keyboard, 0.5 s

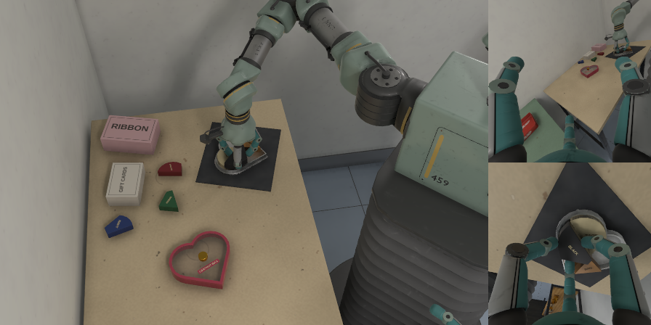R -29 1096 918, 0 100 0, 4 0 100, 41, tips 0 -29 146, 25 14 146, -24 14 146. L 260 854 303, -84 7 54, 53 -12 84, 142, tips 0 82 147, 71 -41 147, -71 -41 147. Base. Camera 1139, -1 77 63, 100 1 0

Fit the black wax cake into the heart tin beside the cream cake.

R> z9 thumb 0 -6 2 index 7 4 1 middle -7 3 1
